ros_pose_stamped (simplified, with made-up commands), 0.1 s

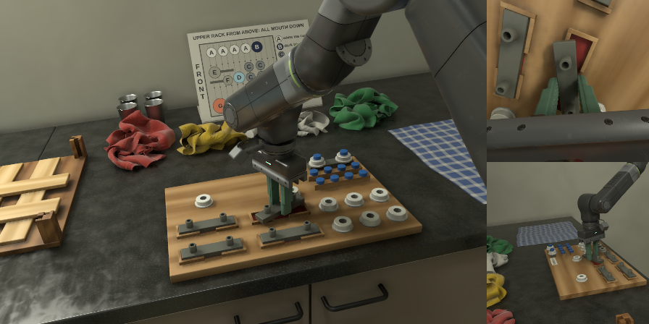R 585 299 900, 0 0 -100, 79 61 0, 25. Base. Camera -99 319 1375, 88 6 -48, 3 -100 -8
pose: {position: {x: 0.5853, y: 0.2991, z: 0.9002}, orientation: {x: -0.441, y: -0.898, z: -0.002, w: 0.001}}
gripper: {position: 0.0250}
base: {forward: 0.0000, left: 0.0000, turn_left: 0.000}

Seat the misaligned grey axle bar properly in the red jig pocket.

pose: {position: {x: 0.5856, y: 0.2993, z: 0.9052}, orientation: {x: -0.449, y: -0.894, z: -0.001, w: 0.001}}
gripper: {position: 0.0000}
